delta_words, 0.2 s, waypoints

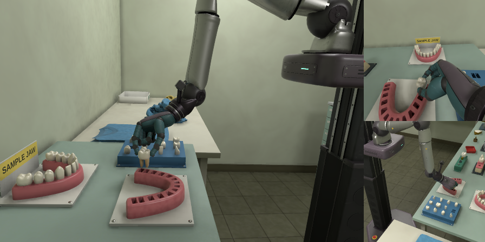R -92 256 656, -10 75 -66, -99 0 15, 16, tips 15 25 124, 16 67 125, 7 45 63, -10 42 56, -22 42 51. Base. Camera 352, 1 24 97, 100 -4 0

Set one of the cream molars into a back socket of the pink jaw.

R down 8 tipnear 2 cw 2 tipleft 1 close 15t502518495i502483495m500500500r500500500l500500500 B500500500
